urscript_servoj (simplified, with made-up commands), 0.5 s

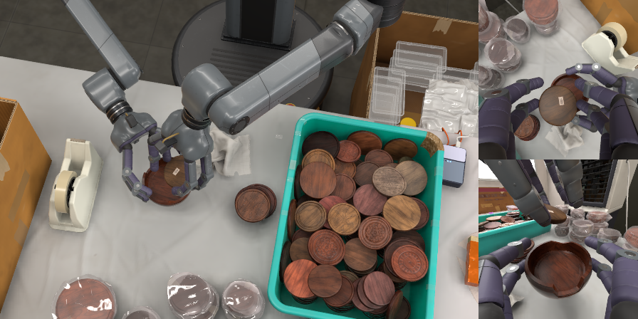R joints 74 56 -102 103 88 11 78, 770 -85 118, 65 73 -21, 74 -67 -1, 94, tips 22 -57 176, 22 57 176, -22 64 175, -22 -64 175. L joints 93 19 -92 60 -89 66 -86, 792 -57 205, 32 -25 -91, -61 -79 0, 54, tips 22 38 175, 22 -35 175, -22 -44 176, -22 45 176. Torso joints 573. Camera 1348 177 1550, -42 -7 -91, -19 98 1
right: servoj([1.2856, 0.9842, -1.7857, 1.7943, 1.5315, 0.1943, 1.3568])
right: rq_move(96)
right: set_thumb([0.022, -0.057, 0.176])
right: set_index([0.022, 0.057, 0.176])
right: set_middle([-0.022, 0.064, 0.175])
right: set_ring([-0.022, -0.064, 0.175])
left: servoj([1.6180, 0.3245, -1.6049, 1.0484, -1.5531, 1.1595, -1.4991])
left: rq_move(164)
left: set_thumb([0.022, 0.038, 0.175])
left: set_index([0.022, -0.035, 0.175])
left: set_middle([-0.022, -0.044, 0.176])
left: set_ring([-0.022, 0.045, 0.176])
set_torso([0.573])

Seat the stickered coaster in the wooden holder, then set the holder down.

right: servoj([1.2860, 0.9852, -1.7854, 1.7961, 1.5321, 0.1941, 1.3558])
right: rq_move(95)
right: set_index([0.022, 0.057, 0.175])
right: set_middle([-0.022, 0.016, 0.169])
right: set_ring([-0.022, -0.016, 0.169])
left: servoj([1.5919, 0.2380, -1.6200, 1.0082, -1.5789, 1.1274, -1.4526])
left: set_index([0.022, -0.036, 0.175])
left: set_middle([-0.022, -0.035, 0.174])
left: set_ring([-0.022, 0.035, 0.174])
